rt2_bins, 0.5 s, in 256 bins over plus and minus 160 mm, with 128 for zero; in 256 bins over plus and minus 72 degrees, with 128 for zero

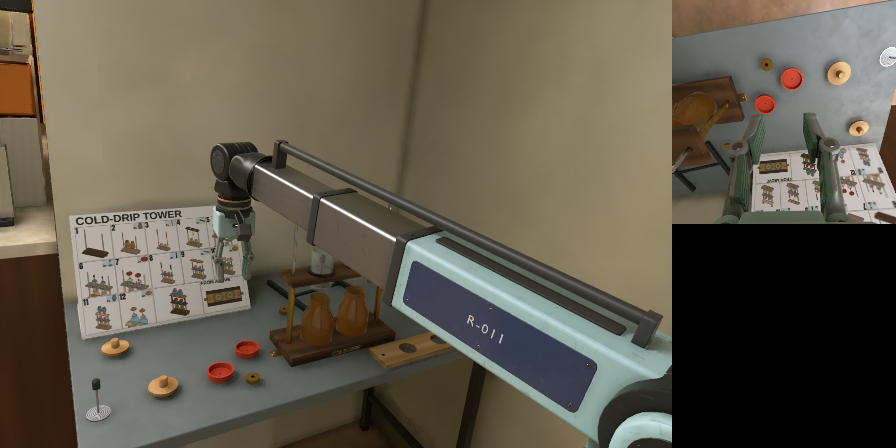R 774 166 1018, 0 0 -100, 10 99 0, 40. Camera -78 466 1433, 81 -50 -32, -50 -86 9

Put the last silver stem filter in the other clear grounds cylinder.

0 131 211 89 128 129 127 148
